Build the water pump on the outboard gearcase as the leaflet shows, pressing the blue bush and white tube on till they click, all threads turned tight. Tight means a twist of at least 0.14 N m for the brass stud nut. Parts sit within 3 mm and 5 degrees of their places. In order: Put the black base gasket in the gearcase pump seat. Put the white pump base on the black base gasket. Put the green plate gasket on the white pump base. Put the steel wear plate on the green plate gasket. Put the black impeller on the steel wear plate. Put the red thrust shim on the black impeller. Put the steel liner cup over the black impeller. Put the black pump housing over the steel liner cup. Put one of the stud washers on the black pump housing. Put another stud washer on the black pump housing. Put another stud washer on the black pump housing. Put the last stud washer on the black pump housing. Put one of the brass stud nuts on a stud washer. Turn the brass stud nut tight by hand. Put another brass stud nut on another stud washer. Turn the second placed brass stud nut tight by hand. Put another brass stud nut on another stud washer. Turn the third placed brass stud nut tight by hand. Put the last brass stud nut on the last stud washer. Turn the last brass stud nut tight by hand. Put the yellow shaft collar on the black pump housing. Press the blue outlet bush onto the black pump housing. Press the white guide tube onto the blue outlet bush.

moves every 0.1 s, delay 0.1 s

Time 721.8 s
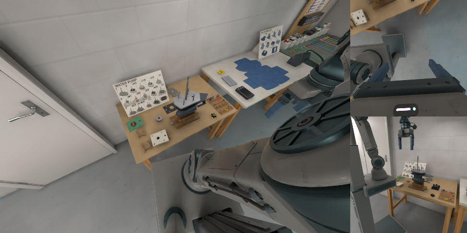C555 R596583312500600500597500525110e533519251 E486555

hold
B500500503
B501500511
B502500524
B503500537
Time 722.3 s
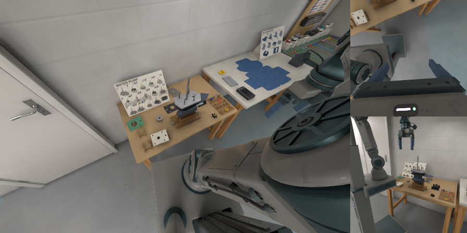C555 R596583312500600500597500525110e533519251 E486555

B504500547
B505500556
R499500501 B506500564
B506500571
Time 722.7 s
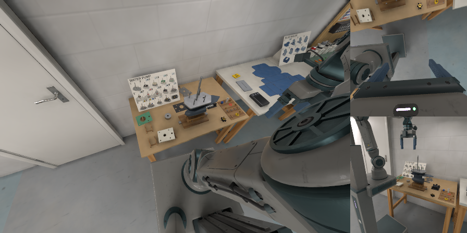C555 R596583312500600500597500525110e533519251 E486555

B506500576
B507501580
B507501582
B507501582
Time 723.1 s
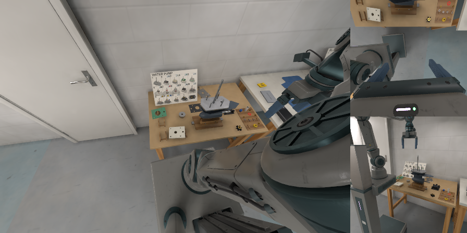C555 R596583312500600500597500525110e533519251 E486555

B507501580
B507501576
B506501571
B505500564
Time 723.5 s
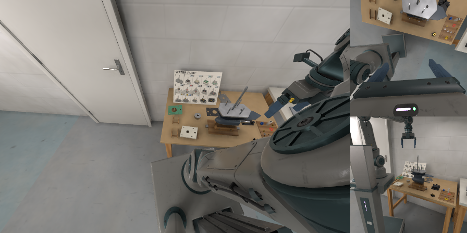C555 R596583312500600500597500525110e533519251 E486555

B504500555
B504500545
B503500535
B502500524
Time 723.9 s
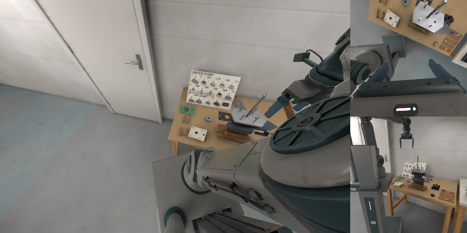C555 R596583312500600500597500525110e533519251 E486555

R501500499 B501500513
hold
hold
hold
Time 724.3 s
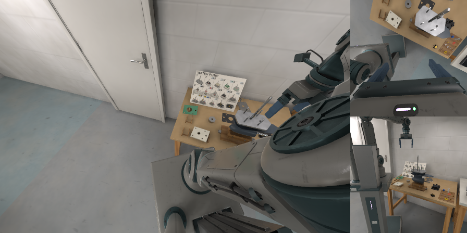C555 R596583312500600500597500525110e533519251 E486555

B500500500 E497500
E480500
E450500
E416500
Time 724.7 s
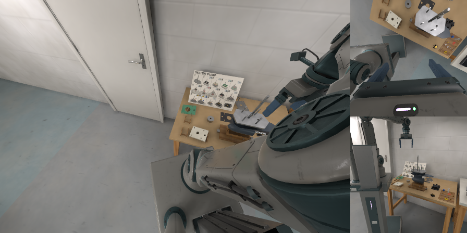C555 R593583316500600500596500529110e532519253 E484555

E388500
E375500
E378500
E399500
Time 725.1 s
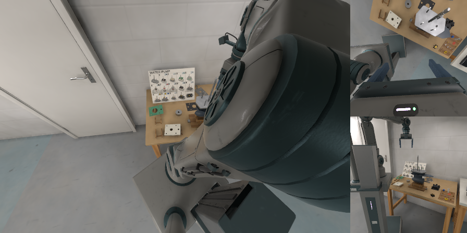C555 R547583347500600500573500568110e520519264 E458555

E434500
hold
hold
hold
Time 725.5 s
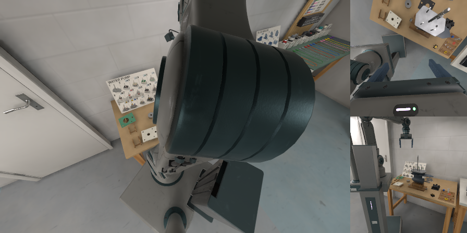C555 R512583355500600500551500586110e510519268 E441555

hold
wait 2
R495506503500505500500
R488513507500510500500
R481520512500515500500
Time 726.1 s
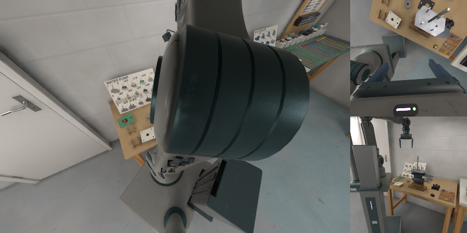C555 R510583356500600500553500585110e509519268 E441555

R477525516500518500500
R474531521500519500500
R471534525500519500500
R469535528500519500500
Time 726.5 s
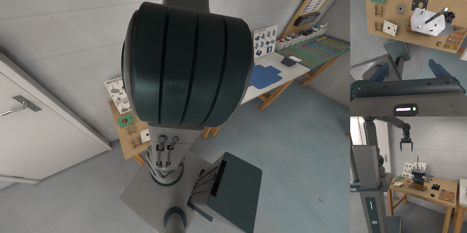C555 R501594362500600500572500570110e502517276 E441555

R469535528500519500500
R469535528500519500500
R469535529501519500500
R469535529501519501500
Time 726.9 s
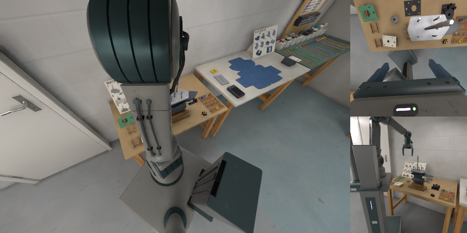C555 R488609374501600499588500547110e489517293 E441555

R470534529501519501500
R470534529500519500500
R470535529500519500500
R471536529501519500500
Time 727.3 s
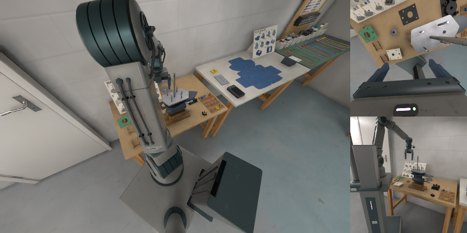C555 R475623386500600499598500521110e475522309 E441555

R473537529501520500500
R474537529500520500500
R475539529500519501500
R478540529501519501500
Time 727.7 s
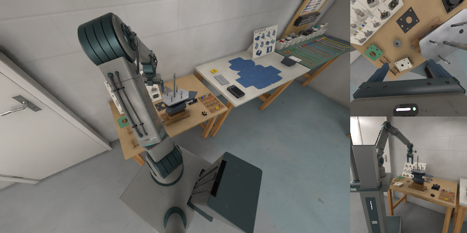C555 R464639398501600499600499491110e461533325 E441555

R480541528501519500500
R483542528501519500500
R486545527500519500500
R493546526500519500500
